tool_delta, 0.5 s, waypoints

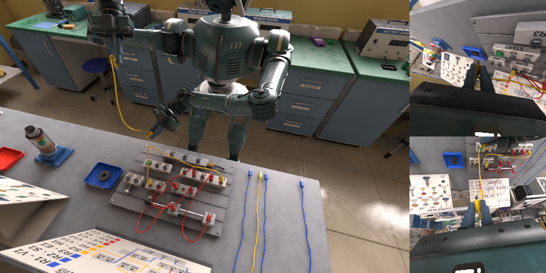R -277 285 578, 0 76 -65, 100 1 0, 13. L -213 579 530, -69 61 -39, 64 25 -72, 12. Base. Camera 710, 1 74 67, 100 -1 0

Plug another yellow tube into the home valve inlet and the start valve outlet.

R595480653512510518487 L510588476436506477488
